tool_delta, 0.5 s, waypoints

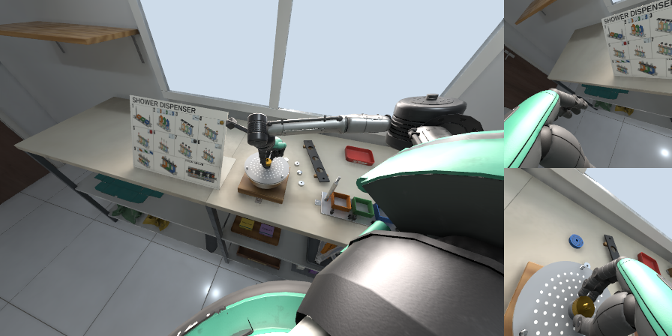R 63 432 451, 0 100 0, 55 0 83, 22, tips 16 27 125, 24 64 125, 7 66 125, -10 40 60, -21 39 54. L -361 164 127, 0 100 0, 53 0 -85, 96, tips 15 12 123, 21 -106 124, 4 -106 125, -13 -107 122, -28 -104 102. Base. Head -32 45. Camera 555, 1 72 69, 100 -2 0

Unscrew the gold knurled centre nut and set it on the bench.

R497499500501500380485t501521493i498491497m499489496r499502497l500501498 L500500500500500500500 B499500500
